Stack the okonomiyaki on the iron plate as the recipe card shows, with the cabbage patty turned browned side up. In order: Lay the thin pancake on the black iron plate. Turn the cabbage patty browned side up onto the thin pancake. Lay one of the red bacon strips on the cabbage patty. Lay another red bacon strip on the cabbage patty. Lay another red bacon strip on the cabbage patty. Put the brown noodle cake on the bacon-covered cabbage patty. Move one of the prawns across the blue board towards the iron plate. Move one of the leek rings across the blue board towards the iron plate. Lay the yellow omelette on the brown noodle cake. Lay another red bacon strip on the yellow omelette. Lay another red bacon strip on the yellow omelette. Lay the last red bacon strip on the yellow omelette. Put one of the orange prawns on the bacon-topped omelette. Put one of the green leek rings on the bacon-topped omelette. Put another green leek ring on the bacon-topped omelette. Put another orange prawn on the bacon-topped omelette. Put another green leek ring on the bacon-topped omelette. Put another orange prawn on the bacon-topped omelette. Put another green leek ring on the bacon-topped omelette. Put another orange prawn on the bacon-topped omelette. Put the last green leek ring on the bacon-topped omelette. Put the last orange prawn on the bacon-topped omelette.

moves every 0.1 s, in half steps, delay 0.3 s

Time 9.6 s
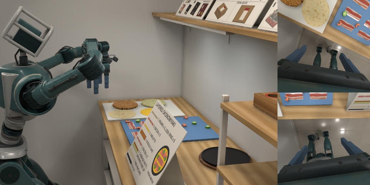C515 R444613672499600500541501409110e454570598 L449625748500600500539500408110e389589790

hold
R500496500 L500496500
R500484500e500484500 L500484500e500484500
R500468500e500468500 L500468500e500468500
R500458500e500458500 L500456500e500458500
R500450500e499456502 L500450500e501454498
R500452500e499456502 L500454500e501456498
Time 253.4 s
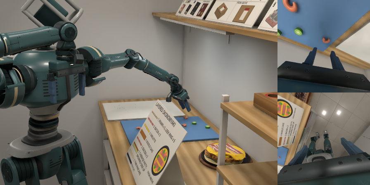C515 R443585537500600501439501421110e382542493 L570664760544587524452500588045e487581717

hold
hold
hold
hold
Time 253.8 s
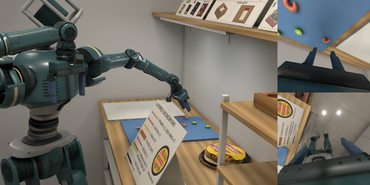C515 R443585537500600501439501421110e382542493 L570664760544587524452500588045e487581717

hold
hold
hold
hold
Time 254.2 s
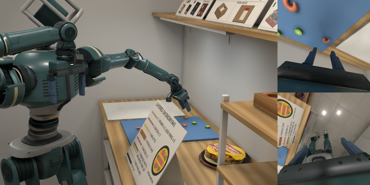C515 R443585537500600501439501421110e382542493 L570664760544587524452500588045e487581717

hold
hold
hold
hold
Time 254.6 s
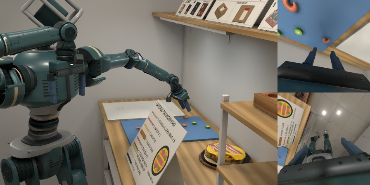C515 R443585537500600501439501421110e382542493 L570664760544587524452500588045e487581717

hold
hold
hold
hold
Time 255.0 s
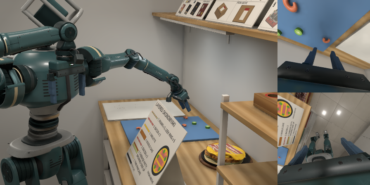C515 R443585537500600501439501421110e382542493 L570664760544587524452500588045e487581717

L502522501502500494500
L505540504505500491500
L505538504
L503528503501502496500
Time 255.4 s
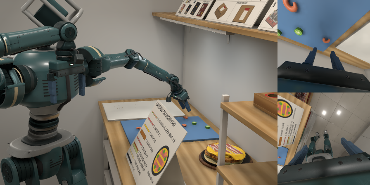C515 R443585537500600501439501421110e382542493 L570666760545586524452501588045e488582717

L501526502
L499526502502498499500
L500522500
L500514500
